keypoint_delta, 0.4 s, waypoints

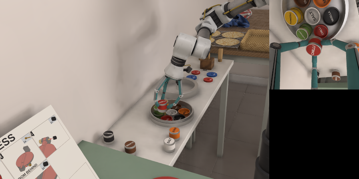R 77 628 1108, -32 95 7, 1 8 -100, 40, tips 0 -25 199, 23 14 199, -23 15 199. Camera 724, -3 44 90, 100 8 0

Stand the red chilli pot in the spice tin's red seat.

R515503501502502485502500514t500512497i484491495m517488495
